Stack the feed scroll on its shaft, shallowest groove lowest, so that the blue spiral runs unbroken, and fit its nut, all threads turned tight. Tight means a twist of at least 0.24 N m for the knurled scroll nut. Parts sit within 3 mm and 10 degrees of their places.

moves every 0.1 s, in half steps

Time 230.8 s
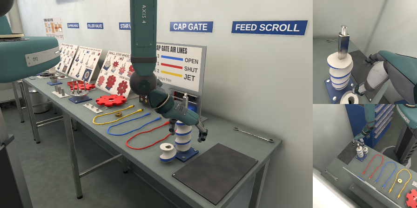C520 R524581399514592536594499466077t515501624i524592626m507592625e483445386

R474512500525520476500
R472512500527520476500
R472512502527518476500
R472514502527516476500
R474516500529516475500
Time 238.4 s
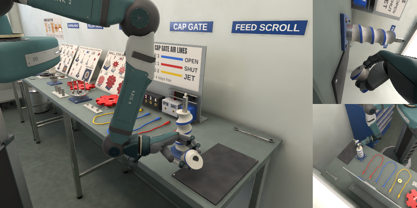C520 R527592383582540459557456570039t515518624i524569625m507574625e489494384

R509506493461498494500
R509506491463498496500
R511506490463498496500
R509506491461500496500
R508506489461500494500
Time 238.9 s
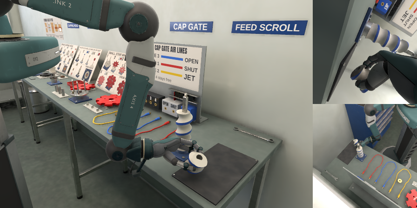C520 R530593381584521450554481582039t515518624i524569625m507574625e488497384

R510504488463500494500
R511504490465500495500
R505504495477500497500
hold
hold
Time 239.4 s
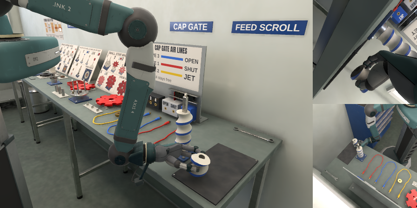C520 R532594379585505447553500585039t515518624i524569625m507574625e488500383

R500498500500500500500
R500502500
R500516502
R499530504498498498500
R497534505
R499528504
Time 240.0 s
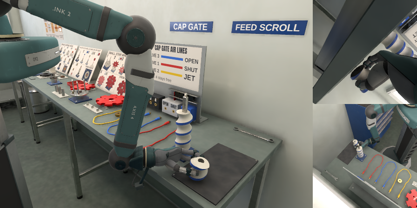C520 R532599379585504447553500585039t515518624i524569625m507574625e486505383

R499516504
R497508505498498500500
R497504505
hold
hold
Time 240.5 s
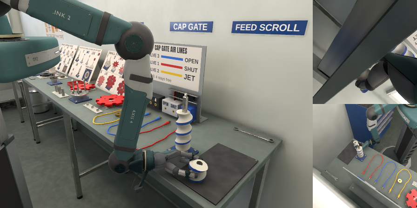C520 R531601380585503448552501585039t514518624i524569625m507574625e486507384

hold
R500500498t501510498i500497499m499493498
Rt501500500i500500501m500499500
Rt500498500i500502500m500502500
Rt500496500i500504500m501504500
Rt500491500i500513500m500510500
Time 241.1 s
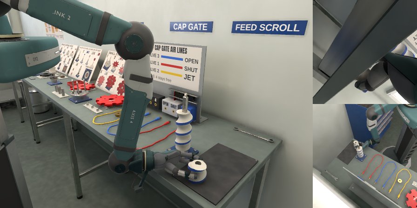C520 R531601380585503448552501585046t515514624i524573625m507577626e486507384

Rt500482500i500523500m500518500
Rt500487500i500518500m499514500
Rt500494500
Ri500502500
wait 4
R500498498
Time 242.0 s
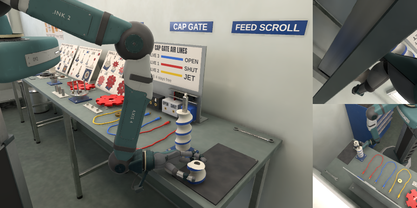C520 R531601380585503448552501585077t515501624i524593626m506593626e486507384

hold
hold
R498500498500500500500
hold
hold
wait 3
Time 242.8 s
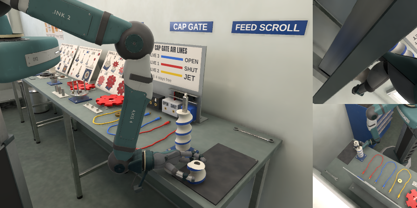C520 R531601380585503448552501585077t515501624i524593626m506593626e486507384

R499478494501502506500
R497456492500502512500
R497448494501502522500
R500456498503502532500
R502466500508502535500
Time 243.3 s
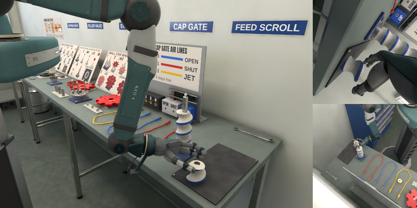C520 R530592379582520447552509585077t515501624i524593626m506593626e490490384

R502476500510504537500
R502482500512506537500
R504482499512506539500
R504482501510508539500
R506484501510508537500
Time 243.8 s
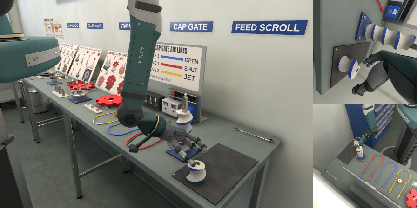C520 R530588379568550446552519583077t515501624i524593626m506593626e489467383

R506484501510508537500
R507484503508510537500
R507484503508510539500
R507486503508512539500
R506488501508512537500
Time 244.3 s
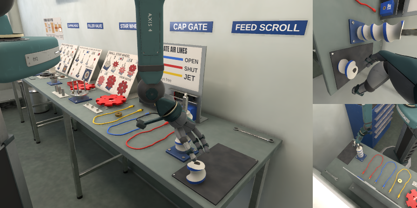C520 R531585379542573446552530580077t515501624i524593626m506593626e485450383

R506488501506512538500
R506488501506514538500
R507488503506514538500
R504492501504514538500
R506492501502514538500
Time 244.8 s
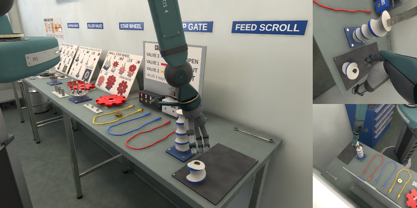C520 R531583380509584446549543576077t515501624i524593626m506593626e482443382

R506494499502516536500
R506494499502516536500
R504494499500516536500
R504494499499516535500
R502496500499510522500
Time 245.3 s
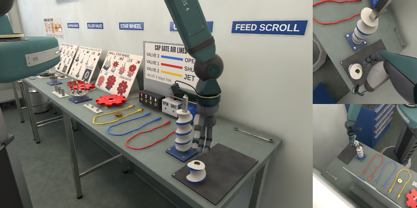C520 R532581380475582448544557569077t515501624i524593626m506593626e484448381

hold
hold
hold
R500532500t501502500m500499500
R500560500t501508500i500497500m500496499
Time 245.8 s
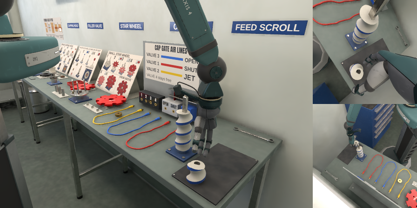C520 R531585380474582448543558569076t515502624i524593626m506592626e485451381

R500570500t500503500i500499500m500499500
R500558500t500499500i500499500
R495544495
R495532491500502500500
R495516493
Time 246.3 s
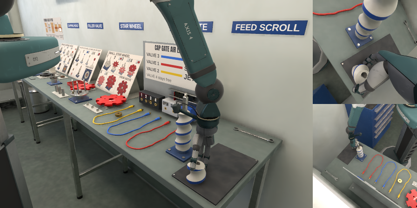C520 R531597378473581449544558569074t515503625i524592626m506591626e489462381

Rt500499500
R500500500
hold
R500500500t500505500i500495500m500494500
Rt500511500i500489500m500488500
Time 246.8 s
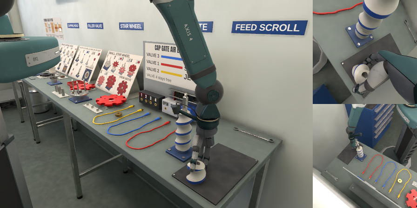C520 R531598378473581449544558569069t515505625i524589626m506588626e489463381

Rt500511500i500489500m500488500
Rt500505500i500489500
Rt500502500i500501500m500498499
Rt500510500i499500500m500496499
Rt501517499i499498499m500494498
